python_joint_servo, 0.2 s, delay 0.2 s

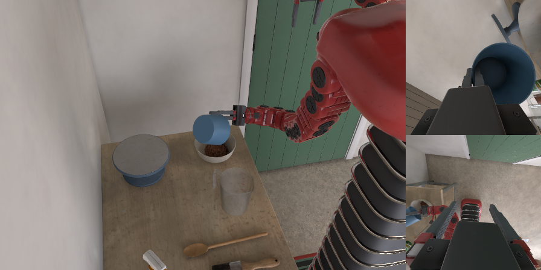R joints -2 38 -10 2 8 -39 23, 680 5 1312, 0 0 -100, 0 -100 0, 80. L joints 7 8 -7 10 -114 -36 -8, 466 431 1076, -11 95 28, -56 17 -81, 6. Torso joints 878. Camera -625 695 2047, 71 -15 -69, -21 -98 0
right.servo_j([-0.031, 0.655, -0.168, 0.030, 0.143, -0.687, 0.409])
right.gripper.move(0.080)
left.servo_j([0.128, 0.133, -0.121, 0.166, -1.990, -0.625, -0.140])
left.gripper.move(0.006)
torso.move(0.878)

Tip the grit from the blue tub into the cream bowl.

left.servo_j([0.177, 0.130, -0.124, 0.210, -1.932, -0.619, -0.135])
left.gripper.move(0.000)
